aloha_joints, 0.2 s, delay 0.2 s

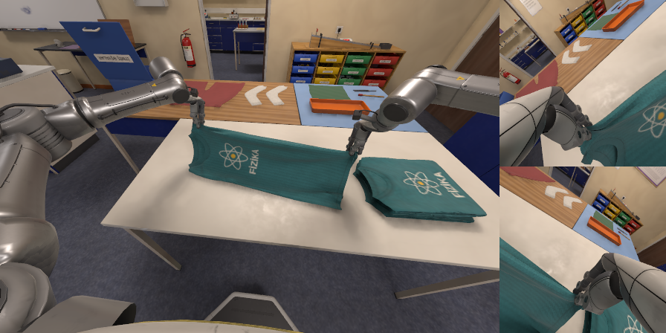R joints 83 78 -79 101 -104 66 -123, 628 -314 987, -13 3 -99, 97 -18 -13, 0, tips 17 43 134, 26 54 136, 4 54 135, -11 51 132. L joints 70 62 -61 97 70 -70 41, 739 283 992, -13 2 -99, -97 19 13, 0, tips 17 -40 134, 26 -54 136, 7 -55 137, -11 -52 132. Torso joints 680. Base. Head 6 46. Camera 137 8 1380, 69 7 -72, 10 -100 0
[1.216, 1.080, -1.060, 1.689, 1.220, -1.216, 0.709, 0.00, 0.017, -0.040, 0.134, 0.026, -0.054, 0.136, 0.007, -0.055, 0.137, -0.011, -0.052, 0.132, 1.446, 1.358, -1.383, 1.756, -1.814, 1.150, -2.151, 0.00, 0.017, 0.043, 0.134, 0.026, 0.054, 0.136, 0.004, 0.054, 0.135, -0.011, 0.051, 0.132, 0.680, 0.000, 0.000, 0.000, 0.098, 0.800]

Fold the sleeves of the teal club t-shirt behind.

[1.197, 1.009, -1.079, 1.584, 1.164, -1.152, 0.681, 0.00, 0.024, -0.086, 0.108, 0.017, -0.027, 0.121, 0.005, -0.037, 0.127, -0.011, -0.052, 0.132, 1.417, 1.310, -1.416, 1.677, -1.861, 1.073, -2.161, 0.00, 0.023, 0.087, 0.109, 0.017, 0.028, 0.121, 0.006, 0.041, 0.128, -0.011, 0.051, 0.132, 0.680, 0.000, 0.000, 0.000, 0.098, 0.800]
